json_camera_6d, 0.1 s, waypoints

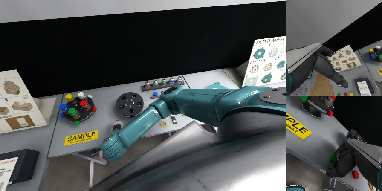R -123 200 580, 0 59 81, -11 -80 59, 19, tips 17 23 106, 17 70 107, 6 44 75. L -509 -37 101, 0 59 81, 52 69 -51, 96, tips 15 12 123, 21 -106 124, 4 -106 125. Base. Head -31 54. Camera 588, 0 -59 -81
{"right": {"position": [-0.123, 0.200, 0.580], "rotation": [-0.994, 0.091, -0.065, -0.112, -0.801, 0.588], "gripper": 0.019, "thumb": [0.017, 0.023, 0.106], "index": [0.017, 0.070, 0.107], "middle": [0.006, 0.044, 0.075]}, "left": {"position": [-0.509, -0.037, 0.101], "rotation": [0.855, -0.419, 0.305, 0.519, 0.689, -0.507], "gripper": 0.096, "thumb": [0.015, 0.012, 0.123], "index": [0.021, -0.106, 0.124], "middle": [0.004, -0.106, 0.125]}, "base": [0.000, 0.000, 0.000], "head": [-0.546, 0.939]}

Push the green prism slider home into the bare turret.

{"right": {"position": [-0.123, 0.201, 0.583], "rotation": [-0.993, 0.096, -0.071, -0.119, -0.800, 0.588], "gripper": 0.019, "thumb": [0.017, 0.023, 0.106], "index": [0.017, 0.071, 0.108], "middle": [0.006, 0.044, 0.074]}, "left": {"position": [-0.509, -0.037, 0.101], "rotation": [0.855, -0.419, 0.306, 0.519, 0.689, -0.505], "gripper": 0.096, "thumb": [0.015, 0.012, 0.123], "index": [0.021, -0.106, 0.124], "middle": [0.004, -0.106, 0.125]}, "base": [0.000, 0.000, 0.000], "head": [-0.543, 0.938]}
